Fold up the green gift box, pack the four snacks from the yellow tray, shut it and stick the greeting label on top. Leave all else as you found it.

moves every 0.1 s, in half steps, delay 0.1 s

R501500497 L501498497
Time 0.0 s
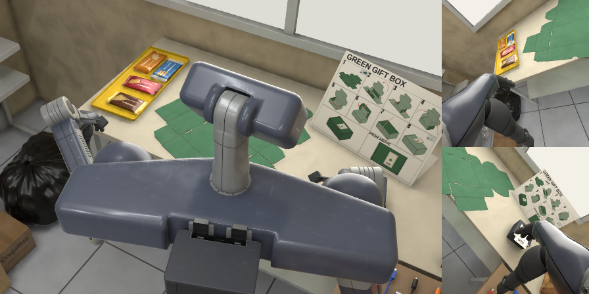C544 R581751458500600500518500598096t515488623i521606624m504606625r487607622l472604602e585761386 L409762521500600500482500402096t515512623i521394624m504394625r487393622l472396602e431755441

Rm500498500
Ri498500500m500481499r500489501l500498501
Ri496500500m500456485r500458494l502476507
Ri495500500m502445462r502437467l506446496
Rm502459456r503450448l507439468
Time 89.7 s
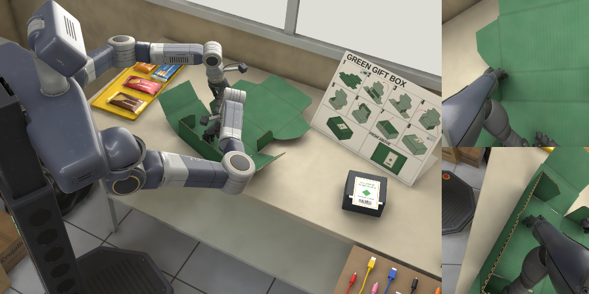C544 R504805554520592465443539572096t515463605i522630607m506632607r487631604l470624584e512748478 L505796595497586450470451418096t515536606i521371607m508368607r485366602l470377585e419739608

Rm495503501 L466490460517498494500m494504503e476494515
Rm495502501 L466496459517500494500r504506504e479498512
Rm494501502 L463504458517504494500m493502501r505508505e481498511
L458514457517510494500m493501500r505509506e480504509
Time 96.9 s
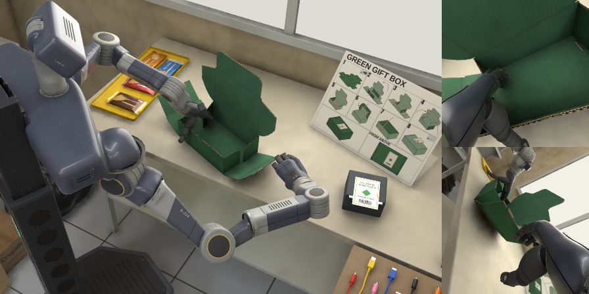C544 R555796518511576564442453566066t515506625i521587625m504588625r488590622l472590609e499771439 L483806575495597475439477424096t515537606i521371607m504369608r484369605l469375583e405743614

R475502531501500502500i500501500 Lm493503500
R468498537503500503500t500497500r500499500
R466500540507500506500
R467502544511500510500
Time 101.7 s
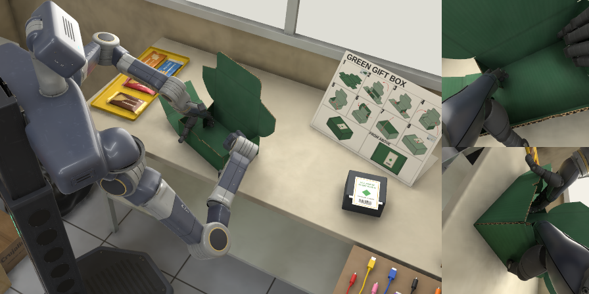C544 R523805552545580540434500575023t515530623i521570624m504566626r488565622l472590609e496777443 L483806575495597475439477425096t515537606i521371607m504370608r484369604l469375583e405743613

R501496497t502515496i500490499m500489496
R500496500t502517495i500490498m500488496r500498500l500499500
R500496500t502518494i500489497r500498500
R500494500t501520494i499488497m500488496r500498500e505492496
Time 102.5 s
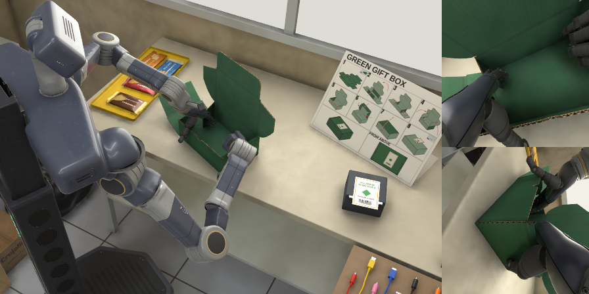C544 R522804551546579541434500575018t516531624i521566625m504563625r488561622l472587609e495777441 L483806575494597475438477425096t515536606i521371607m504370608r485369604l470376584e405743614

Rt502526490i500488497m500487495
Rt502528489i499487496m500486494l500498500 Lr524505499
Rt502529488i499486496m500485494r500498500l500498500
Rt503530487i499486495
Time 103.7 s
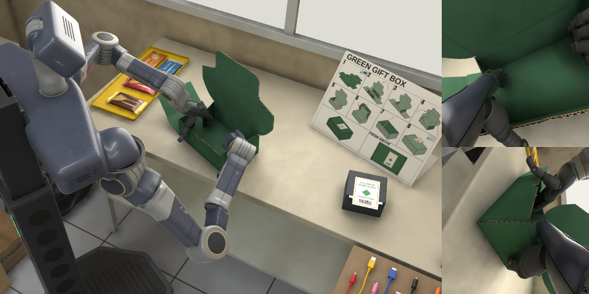C544 R523803551548578541434501575012t515534623i521562624m503560625r487558622l472580609e495776441 L483806575494596474438476425096t514536606i521371607m504370608r486369605l470375584e405743614

Lt504496503l500499499
Rt504537481i499484494r501495498l500497500 Lm494500499
hold
Rt505538479m502483491l501497500 Lr523506499
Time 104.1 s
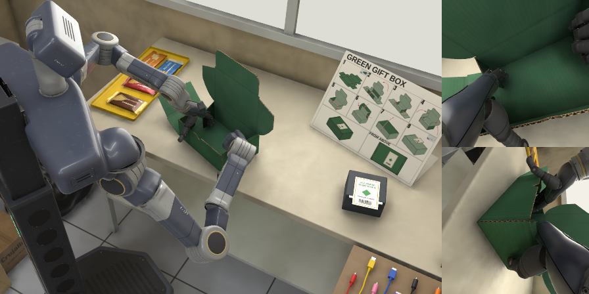C544 R523803551548578541434501575010t515534623i521561624m503559625r488558622l472577609e495776441 L483806575494596474438476425096t515536606i521371607m504370608r486369605l469375583e405742614

hold
R495498504r501494498l500497500 Lt504496503
R494504505 Lm494499500r523506499
R493512503
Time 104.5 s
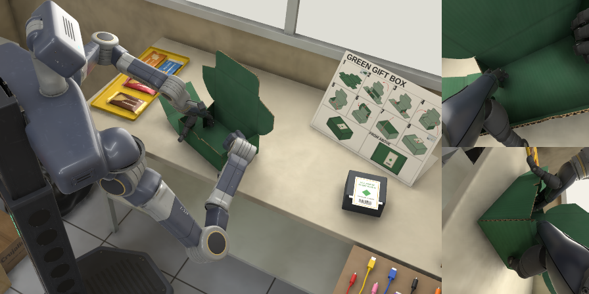C544 R523803551548578541434501575008t515535623i521560624m506558625r488557622l472574609e495777441 L483806575494596474438476425096t515537606i521371607m504370608r486369604l469374583e405743614

R493516503t505536480r500496498l500497500 Lt504496503
R492516506
Ll500501501
Ri500488495r500496498l500497500 Lr524506500
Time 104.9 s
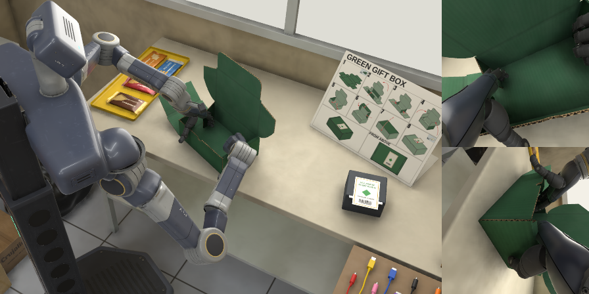C544 R523805550548577541435500576006t515536622i520558623m506557625r488556621l472571609e494778441 L483806575494597475438477425096t516537606i521371607m504369608r485369604l469375583e405743613

Lt502496503m493501500
hold
Ri499489495m499485491r501495498l501497500
Lt501496503
R490508507t505532484i499491497m500486492 Ll500500501
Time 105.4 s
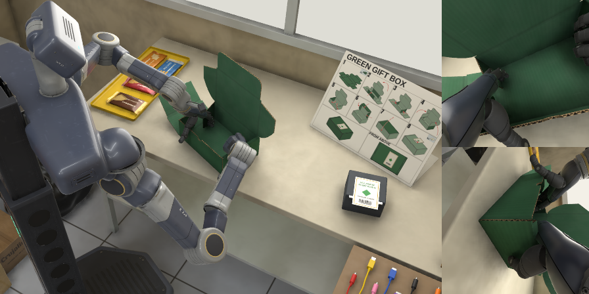C544 R523805550548577541435500576006t514536622i521558623m503557624r488556621l472567609e494778441 L483806575494597475439477424096t516536606i521371607m504369608r485369604l469375583e405743613

R491514509502500499500t505526489i500495499m502489494r500496498l500498500
R491520509t504521491i500498499m503490494r500497499 Lr524507501
R493526508t504518494i500499500m502491495 Lt501496502
R493532508500498500500t504516495i500501500r501498499l500499500
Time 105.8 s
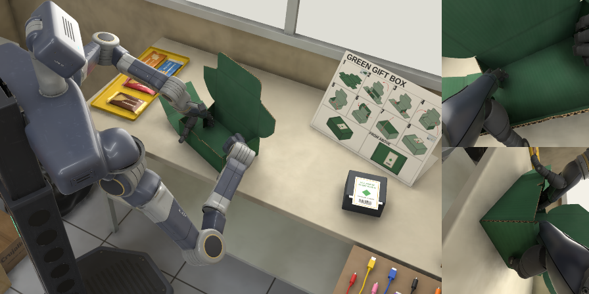C544 R523806550549576542435500576007t514535622i521558623m504557624r487556621l473565609e493779440 L483806575494597475438477425096t516536607i521371607m504370608r485369604l470375584e405742613

R492538506t504516494i500498499m500497499r501500500 Lm492501500
R494542505t504516494r500501500l500499500
R494548507t504515495i500499500
R494552507m500499500l500499500 Lt500495504
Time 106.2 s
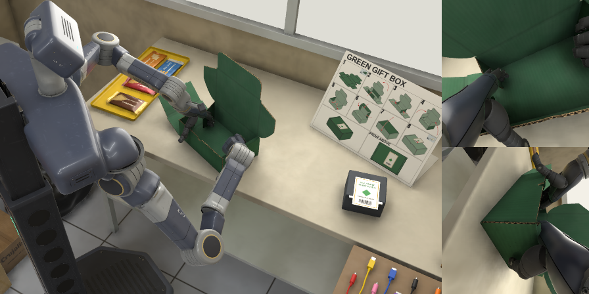C544 R523807550549577541436500577007t511534623i520557622m504555623r488556621l473564609e492779441 L483806575494597476438477425096t516537605i521371607m504370608r485369605l470375584e406742613

R496550506t505515496i500501501
R496548506t506515496i500501500l500499500 Lm492500499
R498550505 Lt500495503l499500500
R498548505505494496500t506515496l500499500 Ll499500499
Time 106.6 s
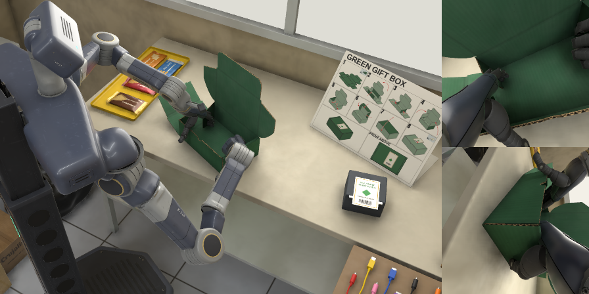C544 R522808550548578539437500577008t510532623i520558623m504554623r488556621l472563609e493779441 L483806575494597476438477425096t516537606i521371607m504370608r485369605l470375584e406742613

R504504505500500500500 L504504505500500500500t500495503r523507500
Rl500499500 Ll499499499
Rt505515496i500498500m500497500 Lt499495504l499499499
R493506499t503514496m500495499l500499500 Ll499498498
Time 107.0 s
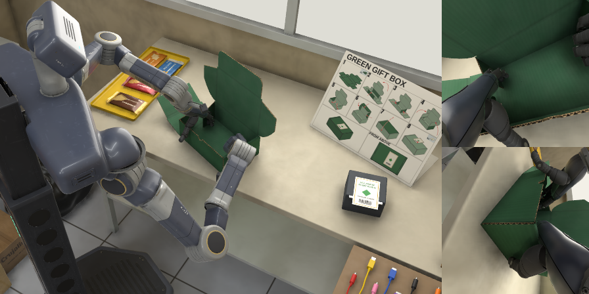C544 R524808551547580537437501578006t513535623i520558623m504556624r488556621l472562609e494778442 L483806576492597477440476424096t515536606i521371607m503370608r486369604l469376585e407742613

Rt502514496i500498500 Lt500496503m493499500r522507500l500499499
Rm500495498l500499500 L501506497
R491508500504496498500
R486506498508492494500l500499500
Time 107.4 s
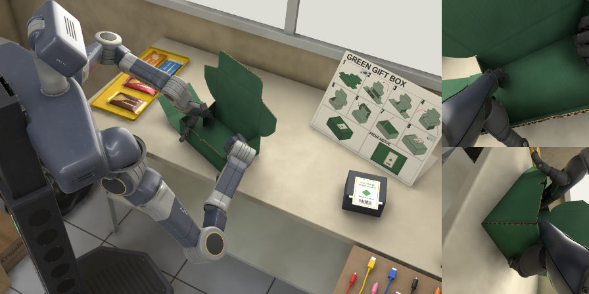C544 R524808551548579538437501578005t513535624i520556623m504555625r488556621l472561609e493779441 L483806576492597477440477424096t515536607i521371607m503368608r486369604l469375583e407742613

R483510497509490491500t502514495 Lt500497502m493502500
R486520498t501516495 Lm494502500
R489532501t500517494l500499500 Lr522508501
R489540501t503517494m500498499
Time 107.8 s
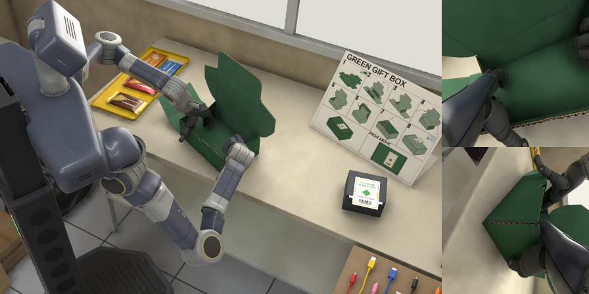C544 R523807550549577541436500577006t513533624i520556623m504553624r488556621l472560609e491780441 L483806576493597477440477424096t515536607i521371607m504369608r487369604l469374583e407742613

R488546499 Lt501498501r522508501l500501501
R490548498l500499500
R491550500
R491552500
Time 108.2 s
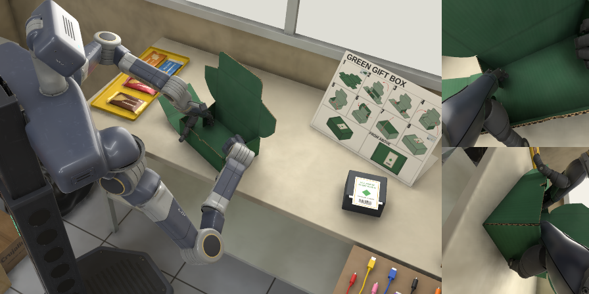C544 R522808550548579539436500577006t512533624i520556623m504553624r488556621l472559609e492779441 L483806576492597476440476424096t516536606i521371607m504370608r487369604l469376584e407742613

R493554499l500499500 Ll500499499
R493556499
R503502501500500500500 L503502501500500500500t499498502
Rl501499500
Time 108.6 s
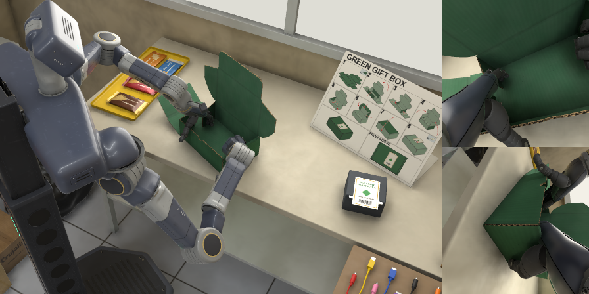C544 R522808550545582534437502578005t511534623i520556623m504554624r488556621l472558609e494778443 L483806576491597477441476423096t516536606i521371607m504370608r488369604l469374582e407742613

Rt505517495i500498500m501496499 Ll500501501
Rt504515496m501494498 Lt500498501m493500500
hold
Rt503515495m500494497 Lr520509501
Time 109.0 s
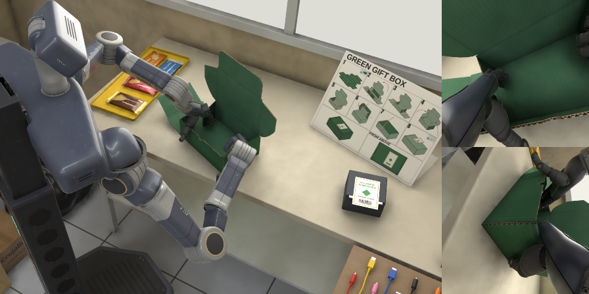C544 R523808550547580537437500578005t513535624i521555624m504555625r488556621l473557609e493779442 L483806576491597478441476423096t515536606i521371607m504369608r488369604l469375584e408741613

Rt501510497i500499499m500496498
R495504498505498496500t500502499i500500499m500499500
R492502497506498495500t500499500i500501500m500501500r500501500l500501500
R492500497506498495500t500498500i500503501m500503500r500503500l500503500
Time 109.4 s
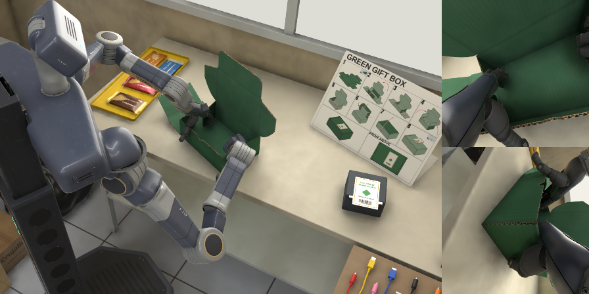C544 R523807550548579539437500578007t513532624i521556623m504555625r488557621l473557609e492780441 L483806576491597478441477423096t515537606i521371607m504369608r488369604l469375584e408741613

R492498497506498495500t499498500i500505501m500504500r500504500l500504500 Lr519509502
R493496499506498493500t499497499i500507501m500508500r500507500l500508500
R496494500t500488499i500515501m500515500r500511501l500512500 Lt501498502
R495492503497500503500t501481499i500519501m500517500r500516501l500518500 Lm492501500
